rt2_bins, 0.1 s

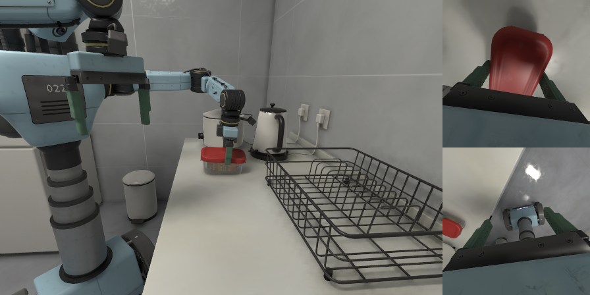R 476 1 258, 0 0 -100, 0 -100 0, 110. L 428 411 70, -12 5 -99, 69 -71 -12, 97. Camera 887 -176 345, -60 73 -31, 77 64 2

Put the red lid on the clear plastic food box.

0 128 128 128 128 128 128 0 127 129 128 128 128 128 41
